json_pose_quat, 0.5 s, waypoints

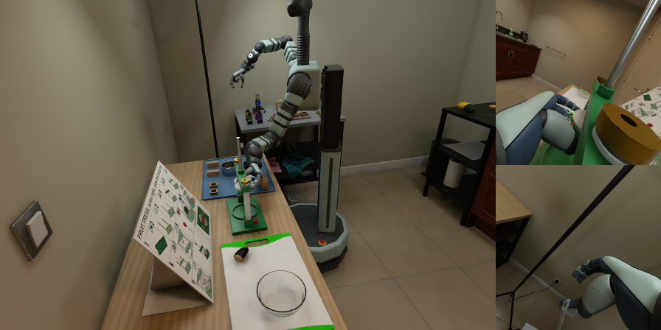R 466 -235 1153, 6 10 -99, 98 16 7, 40, tips 12 13 104, 20 66 105, 6 66 105, -8 34 55. L 275 708 978, 52 80 -28, 84 -55 -2, 35, tips 12 -7 104, 12 -72 105, 5 -38 52, -9 -36 47. Base. Camera 78 1620 1529, 17 -88 -45, -99 -16 -7
{"right": {"position": [0.466, -0.235, 1.153], "rotation": [0.011, -0.645, -0.762, -0.055], "gripper": 0.040, "thumb": [0.012, 0.013, 0.104], "index": [0.020, 0.066, 0.105], "middle": [0.006, 0.066, 0.105], "ring": [-0.008, 0.034, 0.055]}, "left": {"position": [0.275, 0.708, 0.978], "rotation": [0.291, -0.707, -0.376, -0.524], "gripper": 0.035, "thumb": [0.012, -0.007, 0.104], "index": [0.012, -0.072, 0.105], "middle": [0.005, -0.038, 0.052], "ring": [-0.009, -0.036, 0.047]}, "base": [0.000, 0.000, 0.000]}

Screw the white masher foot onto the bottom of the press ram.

{"right": {"ring": [-0.008, 0.034, 0.056]}, "left": {"position": [0.273, 0.706, 0.978], "rotation": [0.268, -0.725, -0.358, -0.523], "gripper": 0.038, "thumb": [0.012, -0.005, 0.104], "index": [0.012, -0.074, 0.105], "middle": [0.005, -0.038, 0.053]}}
